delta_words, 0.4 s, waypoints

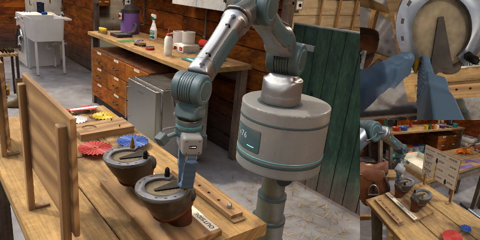R 38 484 891, -1 100 1, -18 -1 98, 11. Base. Camera 622, 2 34 94, 100 -5 0

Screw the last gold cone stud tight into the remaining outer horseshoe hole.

R right 5 near 3 cw 55 close 3 B500500500
